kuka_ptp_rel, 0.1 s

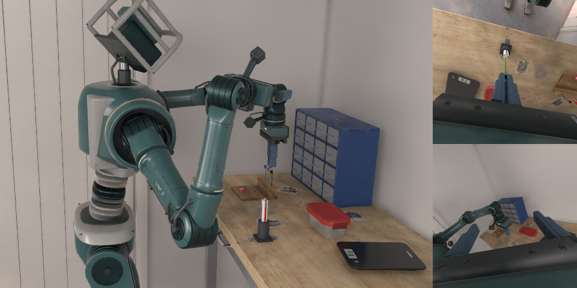R joints 24 56 52 117 -62 88 2, 319 -362 1401, 67 74 -7, 73 -67 -15, 110. L joints 96 -4 -82 70 -89 99 -107, 461 -88 1132, 2 1 -100, 1 100 1, 3. Torso joints 486. Base. Camera -115 -1514 1576, 26 93 -25, 96 -26 3

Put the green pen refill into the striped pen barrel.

R: PTP_REL {A1 0.01, A2 0.03, A3 -0.03, A4 0.05, A5 0.00, A6 -0.05, A7 0.05}
L: PTP_REL {A1 -0.12, A2 0.31, A3 -0.01, A4 0.83, A5 0.01, A6 -0.05, A7 0.51}
L: GRIP(0.3)
